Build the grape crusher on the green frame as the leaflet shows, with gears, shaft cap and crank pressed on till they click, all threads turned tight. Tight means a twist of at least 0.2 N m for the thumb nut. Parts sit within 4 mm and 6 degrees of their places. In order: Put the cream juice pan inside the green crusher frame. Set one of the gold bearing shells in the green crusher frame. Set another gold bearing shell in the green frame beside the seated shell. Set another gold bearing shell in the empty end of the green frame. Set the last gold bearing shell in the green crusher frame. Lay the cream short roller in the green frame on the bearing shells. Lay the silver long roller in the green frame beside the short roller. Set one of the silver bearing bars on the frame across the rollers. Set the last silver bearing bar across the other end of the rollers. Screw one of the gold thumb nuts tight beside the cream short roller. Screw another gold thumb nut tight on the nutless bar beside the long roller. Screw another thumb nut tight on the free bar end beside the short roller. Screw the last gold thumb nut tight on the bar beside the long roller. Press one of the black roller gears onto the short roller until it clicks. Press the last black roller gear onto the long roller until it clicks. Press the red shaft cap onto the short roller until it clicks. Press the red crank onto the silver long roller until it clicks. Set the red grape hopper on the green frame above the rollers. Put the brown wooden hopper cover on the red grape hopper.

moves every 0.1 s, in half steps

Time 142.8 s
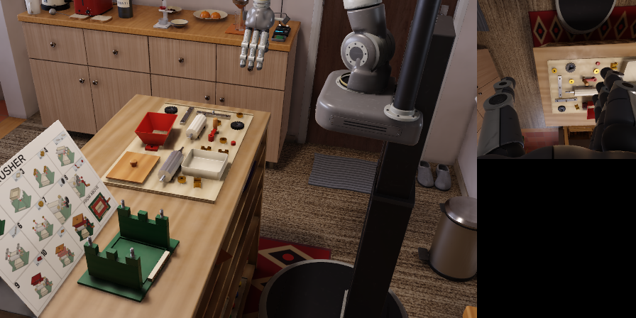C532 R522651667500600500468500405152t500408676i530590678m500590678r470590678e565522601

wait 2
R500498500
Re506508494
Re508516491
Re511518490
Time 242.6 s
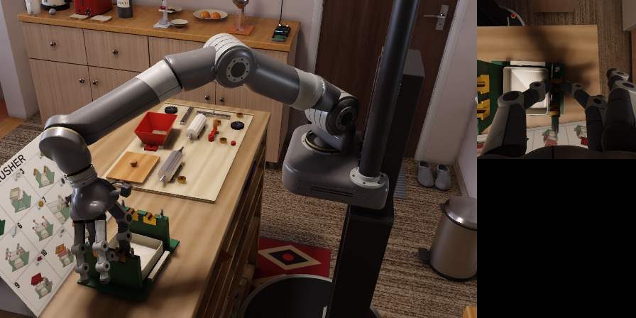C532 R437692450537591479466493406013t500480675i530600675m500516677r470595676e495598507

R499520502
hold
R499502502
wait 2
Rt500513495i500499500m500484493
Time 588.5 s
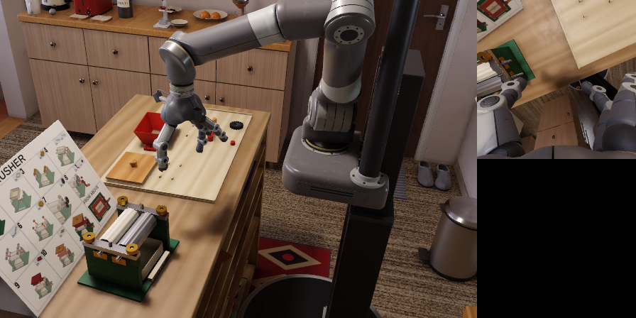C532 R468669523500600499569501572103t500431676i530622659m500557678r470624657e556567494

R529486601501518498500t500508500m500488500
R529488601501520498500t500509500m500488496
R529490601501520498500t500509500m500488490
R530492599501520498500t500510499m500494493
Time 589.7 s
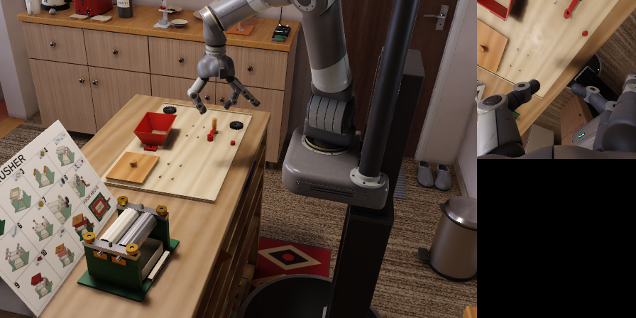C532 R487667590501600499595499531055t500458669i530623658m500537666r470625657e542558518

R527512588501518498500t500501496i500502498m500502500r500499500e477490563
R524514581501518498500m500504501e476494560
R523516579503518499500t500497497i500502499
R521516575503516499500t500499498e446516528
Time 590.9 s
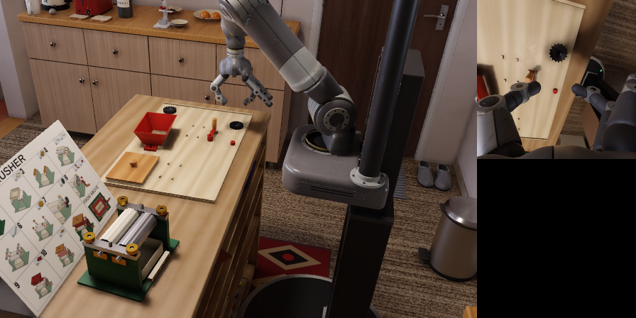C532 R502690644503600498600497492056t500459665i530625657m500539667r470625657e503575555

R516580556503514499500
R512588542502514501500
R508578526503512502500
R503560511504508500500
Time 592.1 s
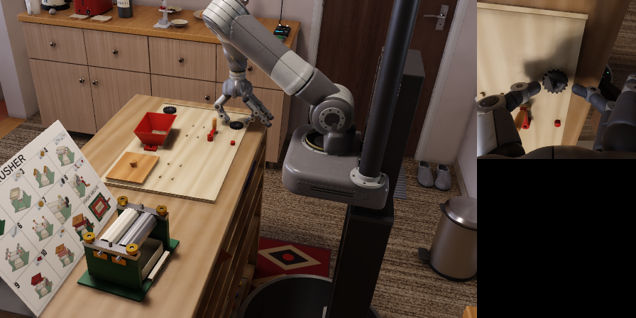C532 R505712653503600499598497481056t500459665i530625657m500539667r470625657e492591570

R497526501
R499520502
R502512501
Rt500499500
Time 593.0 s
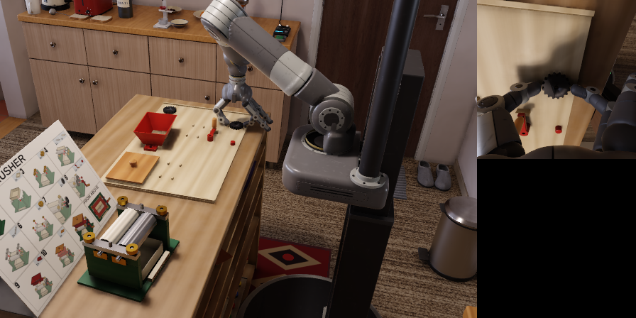C532 R505717653502600500598498481050t500461662i530625657m500535662r470625657e491593572

R503508499m500496498
R500506500m500495500
R500506500t500500503m500496499
R500506500t500505503i500497503m500488495r500497503
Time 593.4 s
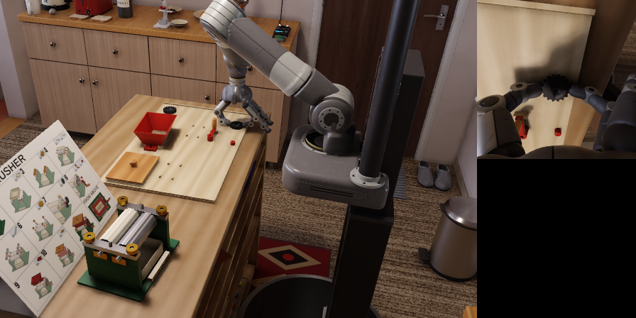C532 R505718653503600499598497481045t500463658i530625657m500532660r470625657e491594572

Rt500512501i500493506m500480491r500493506
Rt500514499i500491507m500478490r500491508
R501504498t500515497i500492506m500477490r500492506
R503500499t500515493i500492506r500492506
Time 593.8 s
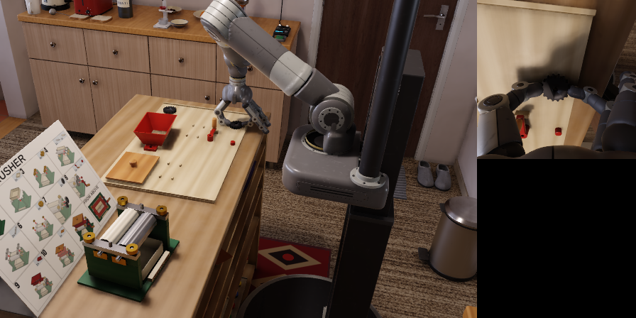C532 R505718653502600500598498481042t500464660i530616664m500529659r470616665e491593572

R503494499t500515492i500492505r500493505
R500486500t500516492i500492505m500478491
R498480499i500492505
R500482500t500515493i500492505r500501499
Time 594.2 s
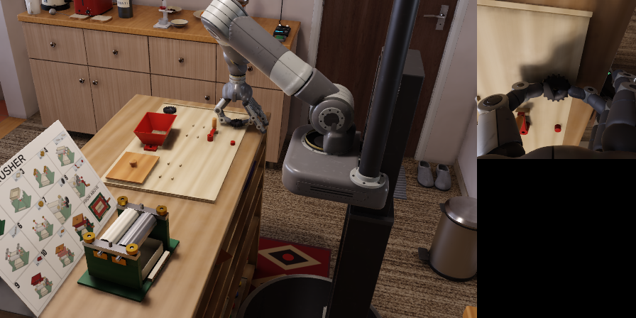C532 R505715653503600500598497481041t500465659i530607670m500530659r470606671e492592571

R502490501i500492505m500477490
hold
R500498500
hold
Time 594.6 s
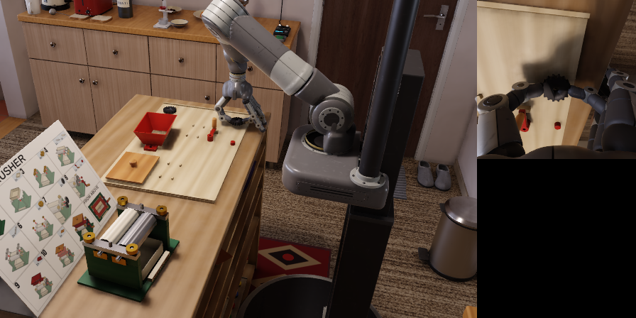C532 R505714653503600499598497481041t500466659i530599675m500530659r470603674e492591571

R500496500
R498474499497502501500
R496448495495504501500
R486430476491508504500
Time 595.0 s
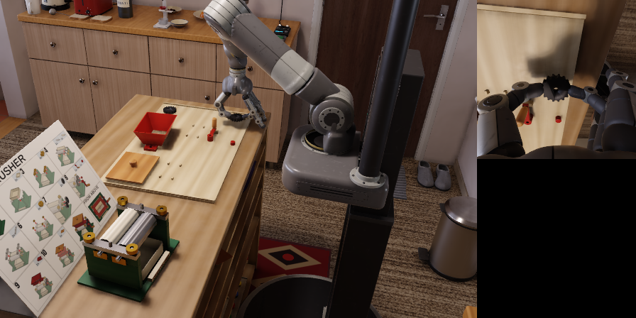C532 R504710653502600498598497480041t500466659i530599675m500530659r470603674e494588570

R474426454485512505500
R463436436478514506500
R458448426476514505500
R455460420474516505500
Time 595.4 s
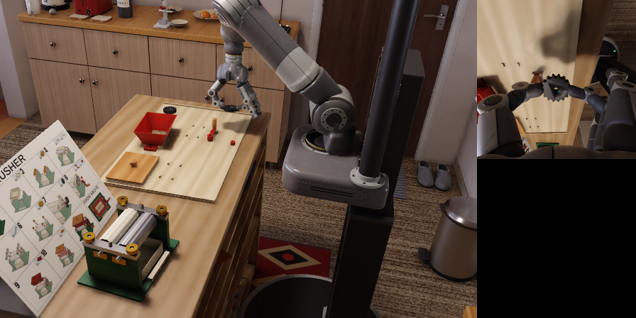C532 R498695641498599486596498471041t500466659i530599675m500530659r470603674e500580562

R453470414472518504500
R454476412470518503500
R455482411467518504500
R456486409467518504500
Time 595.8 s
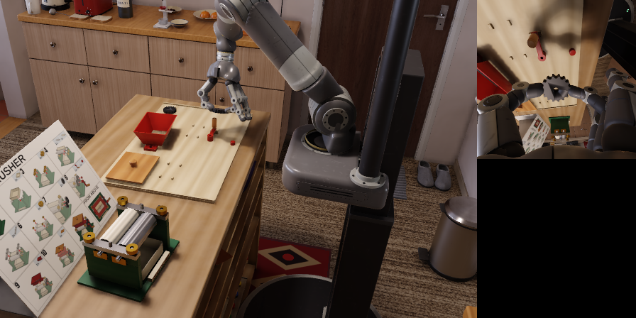C532 R488688622492594468591494459041t500466659i530599675m500530659r470603674e503575558

R456490409466518503500
R456494406464518502500
R457498407465518500500
R457500407463518499500
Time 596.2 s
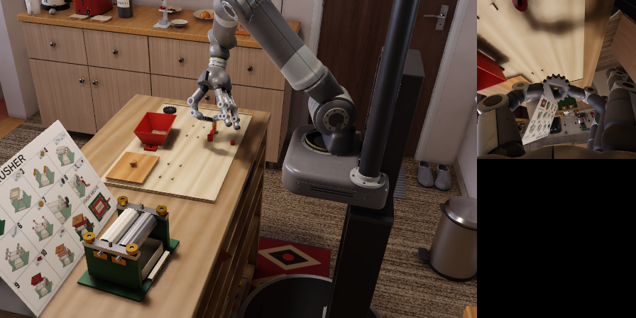C532 R478685599484582445584481449041t500466659i530599675m500530659r470603674e504575556

R458502406462518498500
R458504406462516498500
R458506406462516498500e479520497
R459510404463516496500
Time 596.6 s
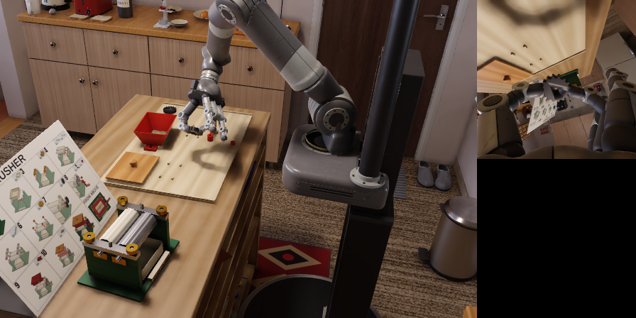C532 R470685580479567429577467446041t500466659i530599675m500530659r470603674e501577554

R459512404462514494500
R461512405462512494500
R463514406464510495500
R464514404464510495500
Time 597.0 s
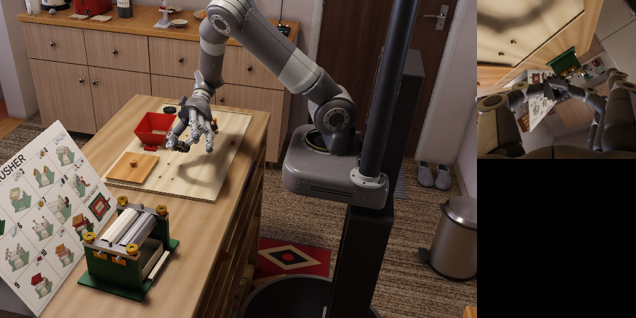C532 R461688556474544414569446452041t500466659i530599675m500530659r470603674e495583553

R465516402465510493500
R464518404466508494500
R462518403466506494500
R465520402469504493500
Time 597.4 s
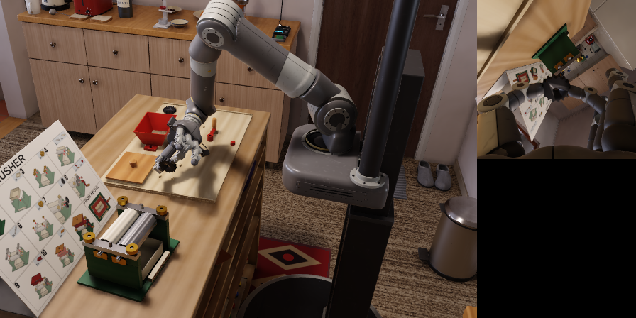C532 R453690534471522407563431464041t500466658i530599675m500530659r470603674e489591549

R465520402472504493500m500477491
R465520402474504494500
R469520407477504496500
R476518427483502497500
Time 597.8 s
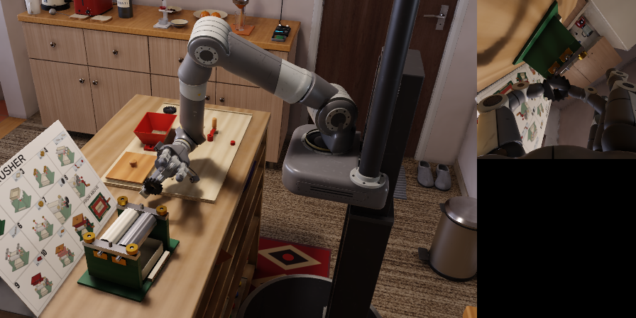C532 R445694513470505405558422477041t500466658i530599675m500530660r470603674e483601542

R483512450488502497500
R492506474
hold
hold
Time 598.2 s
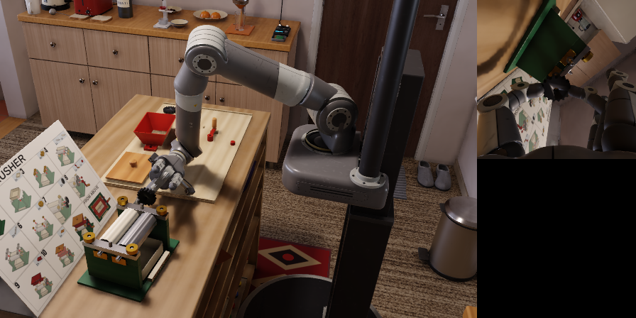C532 R443696506469500405557420481041t500466658i530599675m500530660r470603674e482604539

hold
R493502480497500501500
R487502460495498501500e497514470
R487502460
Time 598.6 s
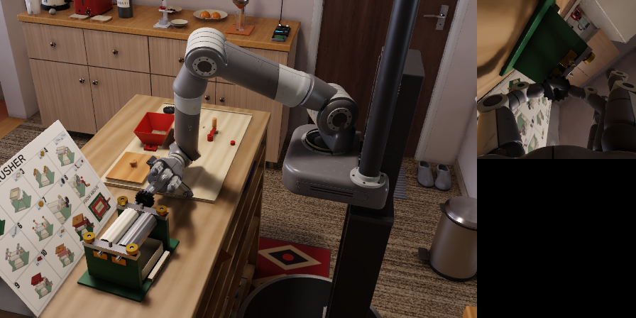C532 R442696502470498405558420483041t500466658i530599675m500531660r470603674e482606536

R490500473
R497500489
hold
R500500500
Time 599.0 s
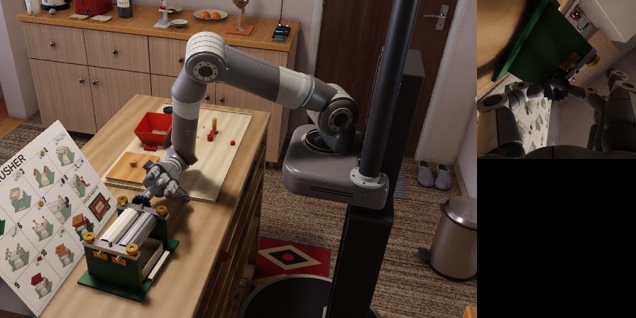C532 R441696498470498405558420484041t500466658i530599675m500531660r470603674e482606532

hold
hold
R496500491
R492500482
R493500480
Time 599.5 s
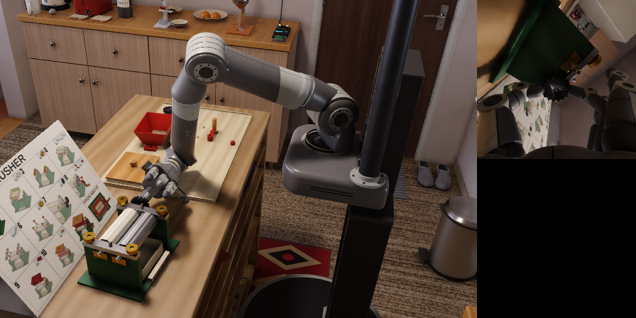C532 R440696496470498405558420484041t500466658i530599675m500531660r470603674e482607530

R494500483
R495500485
R496500486
hold
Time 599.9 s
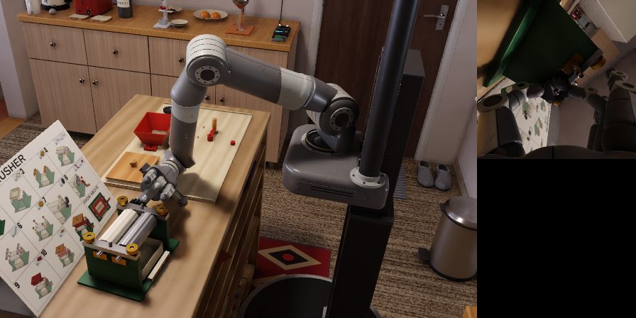C532 R439696494470498405558420484041t500466658i530599675m500531659r470603674e482607528

R497500489
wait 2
R498500499
R499500506
R500500512
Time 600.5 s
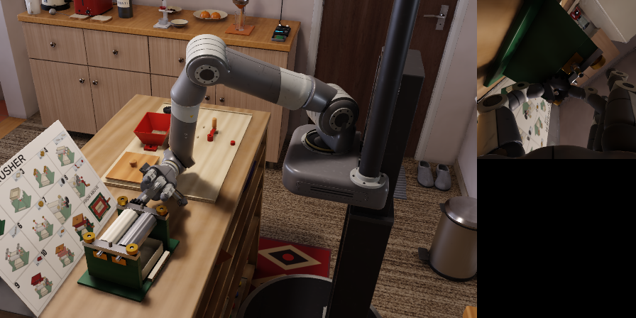C532 R439696494470498405558420484041t500466658i530599675m500531660r470603674e482607529

R501500514
hold
hold
R500500507t500510496m500481493r500504497
Rt500504498m500493498r500502499
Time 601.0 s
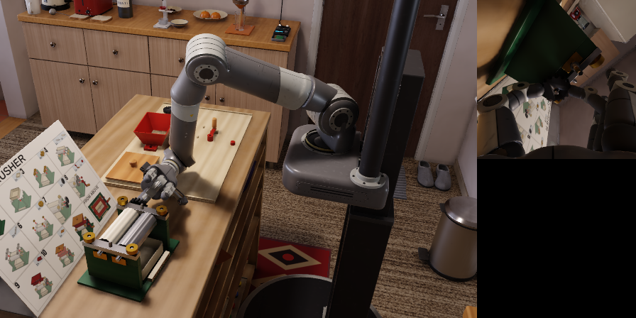C532 R439696495470498405558420484042t500466658i530599675m500531660r470602674e482607530

Rt500499500m500501500r500501500
R500500504t500498500m500502500
Rt500497500m500502500
Rt500496502m500503501r500499500
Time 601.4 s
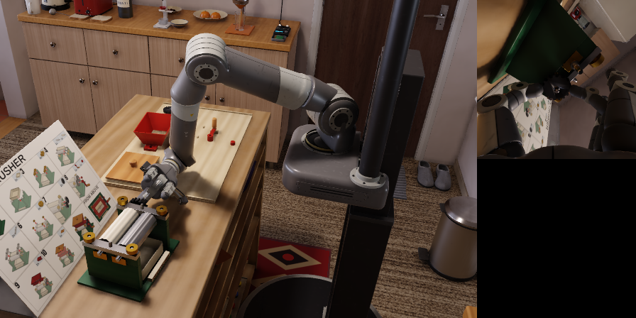C532 R439696496470498405558420484046t500464658i530599675m500534661r470602674e482607530

Rt500495505i500513492m500507507r500511493
Ri500515491m500505506r500514491
Rt500499503i500516490r500513491
Ri500513490r500508494
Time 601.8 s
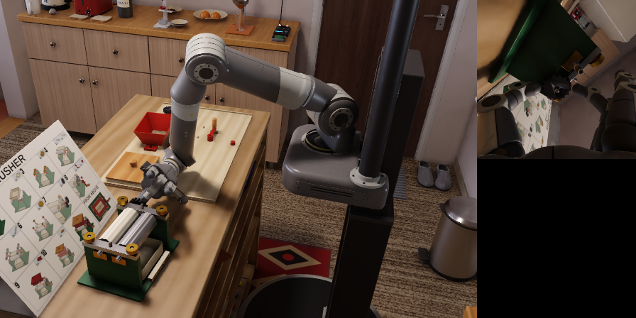C532 R439696496470498405558420484057t500459663i530613667m500540667r470614666e482607530

Ri500509492r500508494
Ri500508493r500507494
Rt500499501r500505495
Rt500499501r500505496
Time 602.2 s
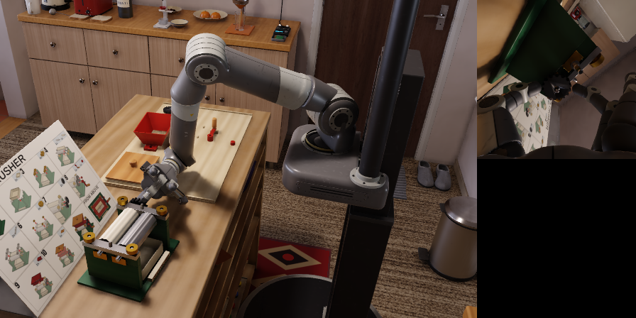C532 R439696496470498405558420484056t500460664i530623658m500540667r470621661e482607530

Rr500505496
R502500504r500503497
R507498523r500503497
R515496546
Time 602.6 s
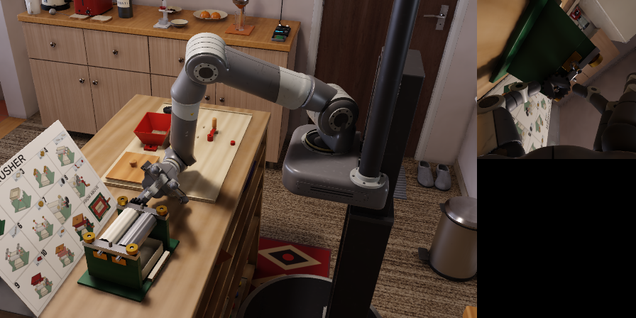C532 R440696498470498405558420483058t500459665i530624657m500540667r470623658e482606532

R523490572507500500500
R529480589513500501500
R531474597515500502500
R528474602516500500500
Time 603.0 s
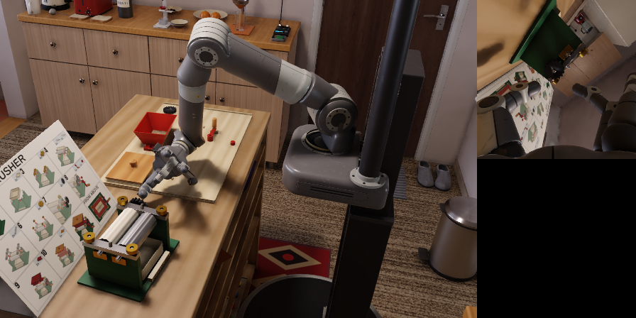C532 R445692516469505405558422477057t500459665i530624657m500539667r470625657e484599544

R527476604518498501500
R527474604520498502500
R525474603521498501500e525464533
R522472604522498502500
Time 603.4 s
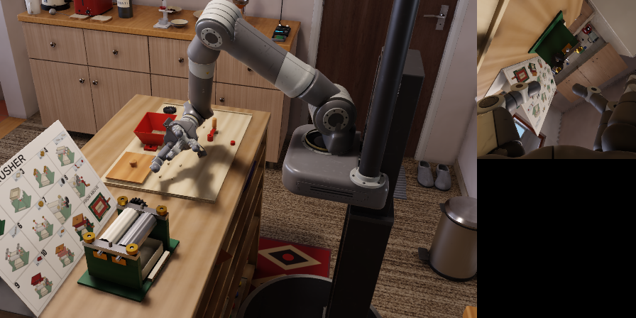C532 R451687539469519407559427466057t500459665i530624657m500539667r470625657e489591554

R520472604522498502500
R518474606523498500500
R517474605525498501500
R513474603525498501500
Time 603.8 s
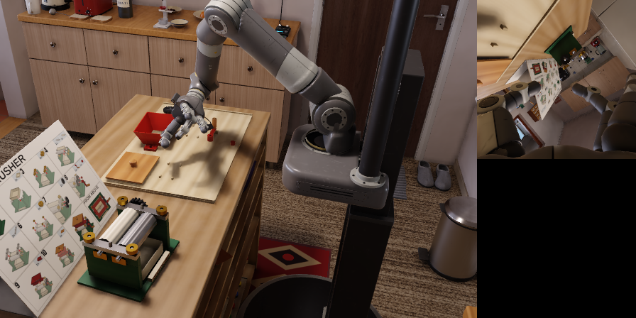C532 R455682563469535411560435454057t500459665i530624657m500539667r470625657e495584561

R512476605525496501500
R510476606525496501500
R507476606526496499500
R506478604528496500500
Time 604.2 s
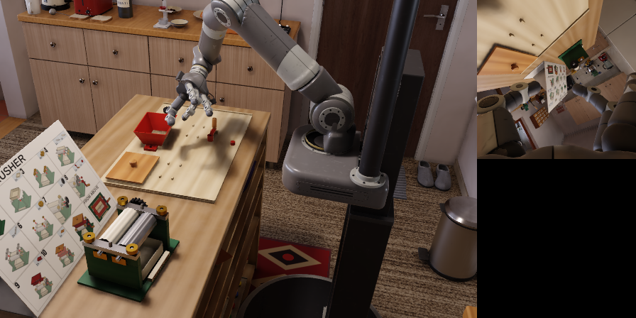C532 R457677584471549418562444445057t500459665i530624657m500539667r470625657e499582567

R502478603528496500500
R499480604526496499500
R496482605526496499500
R493484605526496499500
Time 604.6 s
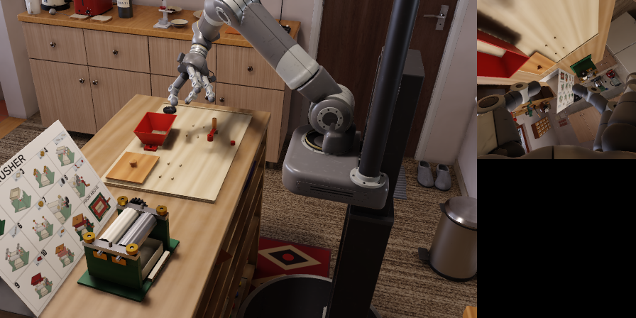C532 R457673608474565428564456437057t500459665i530624657m500539667r470625657e500583574

R492486604526494499500
R489490605526494499500
R485494605526494499500
R480498604525494501500
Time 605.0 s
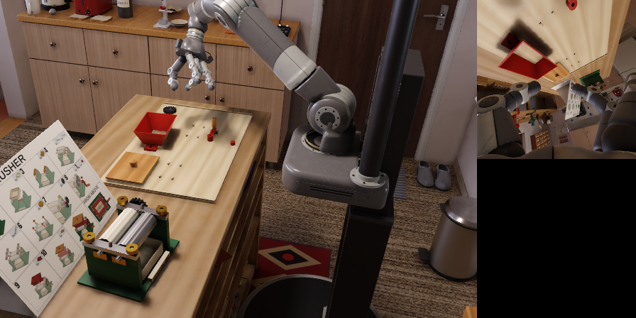C532 R454670635478579443568470433057t500459665i530624657m500539667r470625657e499589584

R477504602526496499500
R473512600524496498500
R468524597523494500500
R466536596523494500500
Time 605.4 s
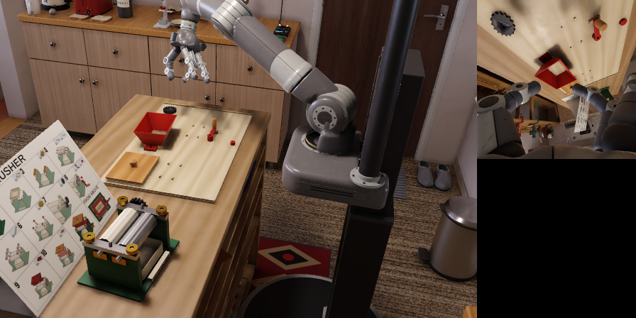C532 R449672655482588455570480432057t500459665i530624657m500539667r470625657e497601596

R466550589522494499500
R464562576522496499500
R468580562520496498500
R471592548519496500500
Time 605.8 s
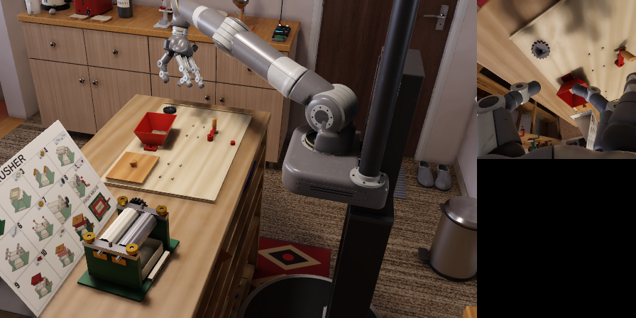C532 R441686675487594470574489433057t500459665i530624657m500539667r470625657e498620609

R478600533519496500500
R483598518517496499500
R489582507512496500500
R494560503509498501500
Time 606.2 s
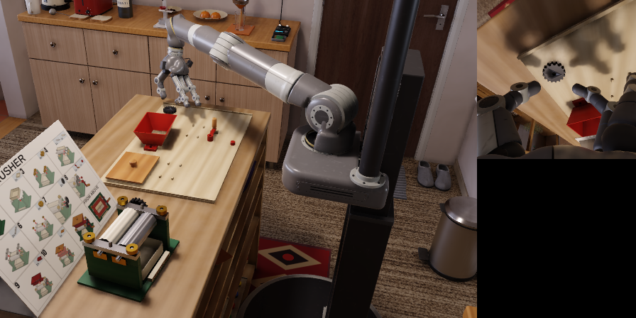C532 R438707681489597480576496435057t500459665i530624657m500539667r470625657e495630610

R497532501
R498510496
hold
hold
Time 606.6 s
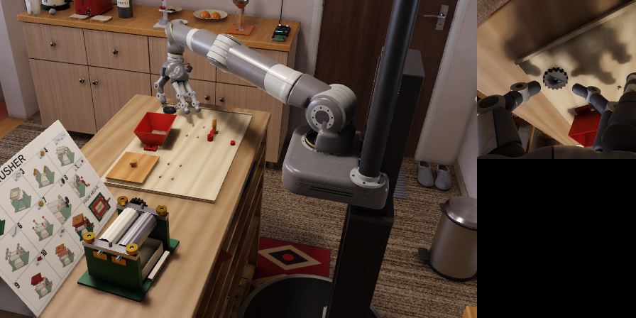C532 R437711681488598482576497435057t500459665i530624657m500539667r470625657e494630608

R498512499
R497524498
R498528499
R500522500
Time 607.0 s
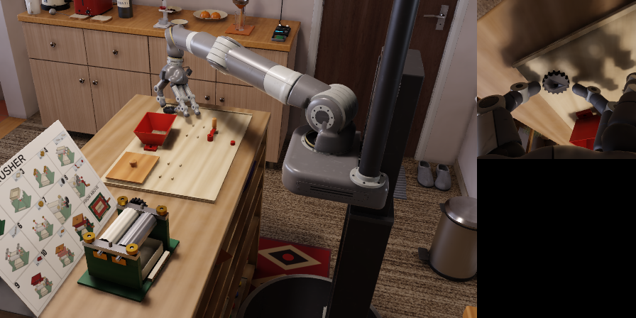C532 R437715681488598482576497435057t500459665i530624657m500539667r470625657e493632608

R501512498
R501508498
hold
Rt500499500
Rt500501498m500496494
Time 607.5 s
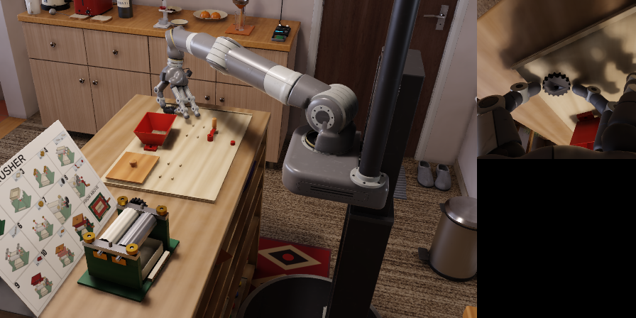C532 R437716681488598483576498435057t500460664i530624657m500539667r470625657e493632607

R501508498t500504494m500495493
R501510498m500495494
R500510496t500504496m500495498
R499508497e497512498
